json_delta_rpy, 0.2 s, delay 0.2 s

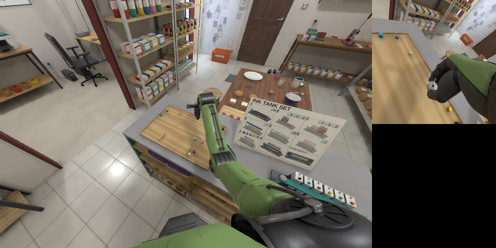R 654 -205 129, -4 2 -100, 98 -17 -5, 18, tips 15 31 124, 24 64 125, 6 64 125, -10 42 56. Base. Camera 127 -17 683, 65 -14 -75, -21 -98 0

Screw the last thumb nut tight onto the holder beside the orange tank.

{"arm": {"position": {"x": -8.1, "y": -6.3, "z": 10.9}, "rotation": {"roll": -0.1, "pitch": 0.2, "yaw": -1.0}, "grip": 0.03}}
